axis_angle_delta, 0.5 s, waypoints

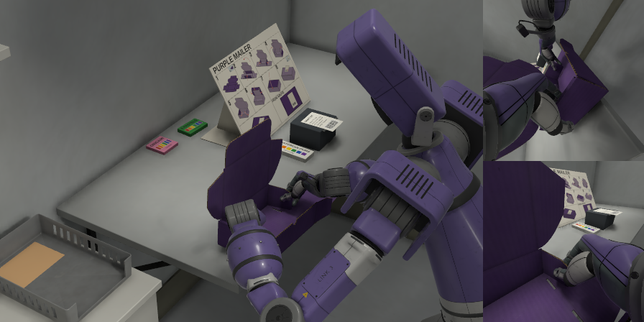R 489 -124 35, 53 22 -82, 50 -86 9, 0, tips 25 44 122, 19 54 126, 4 51 124, -12 45 120. L 476 130 72, 46 -6 -88, 2 100 -6, 35, tips 15 -22 125, 21 -72 126, 4 -72 125, -13 -72 121. Base. Camera -322 1396 1273, 45 -71 -54, -85 -53 0

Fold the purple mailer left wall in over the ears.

right position: 0.0 0.1 -0.6; rotation: 0.17 0.98 0.11 0.7; thumb: -0.3 2.9 -1.7; index: 0.0 -2.3 -1.1; middle: 0.1 -0.7 -0.3; ring: 0.0 -0.1 -0.1
left position: 0.2 -2.3 3.1; rotation: 0.02 1.00 0.00 8.8; gripper: 2.6; thumb: 0.0 -0.7 -0.1; index: 0.0 0.6 -0.1; middle: 0.0 0.3 0.0; ring: 0.0 0.6 0.0
base: 0.0 0.0 0.0
